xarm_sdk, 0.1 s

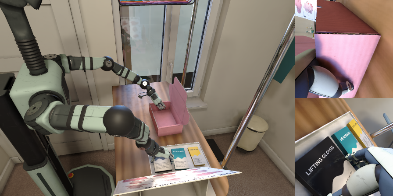R 503 -306 880, -1 0 -100, 98 -21 -1, 81, tips 12 -9 104, 17 86 105, 3 86 105, -11 85 102. L 672 65 884, 56 -14 -82, 7 99 -13, 4, tips 7 -30 104, 17 -45 104, 4 -48 104, -10 -50 102. Base. Camera 246 -749 1661, 29 74 -60, 93 -36 1
right.set_servo_cartesian([503.3, -305.9, 879.6, -179.4, 0.4, 77.8])
right.set_gripper_position(850)
right.move_thumb(12.5, -9.2, 103.7)
right.move_index(16.9, 85.9, 105.1)
right.move_middle(3.1, 86.0, 105.5)
right.move_ring(-10.8, 84.8, 102.1)
left.set_servo_cartesian([672.2, 64.6, 884.4, -171.3, 34.3, -179.0])
left.set_gripper_position(38)
left.move_thumb(6.5, -30.2, 103.7)
left.move_index(17.3, -45.3, 103.6)
left.move_middle(3.9, -47.5, 104.0)
left.move_ring(-10.3, -49.5, 101.9)
base.move(0.0, 0.0, 0.0)

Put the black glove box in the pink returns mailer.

right.set_servo_cartesian([506.7, -302.2, 914.5, -179.3, 0.3, 78.3])
right.set_gripper_position(712)
right.move_thumb(12.5, 7.8, 106.7)
right.move_index(16.9, 74.9, 107.1)
right.move_middle(3.2, 85.1, 106.3)
right.move_ring(-10.7, 80.8, 102.9)
left.set_servo_cartesian([672.5, 64.4, 884.1, -171.2, 34.3, -178.9])
left.set_gripper_position(3)
left.move_thumb(11.5, -53.2, 93.7)
left.move_index(17.3, -36.3, 99.6)
left.move_middle(4.1, -39.7, 100.3)
left.move_ring(-10.3, -44.5, 99.9)
base.move(0.2, 0.0, 0.0)
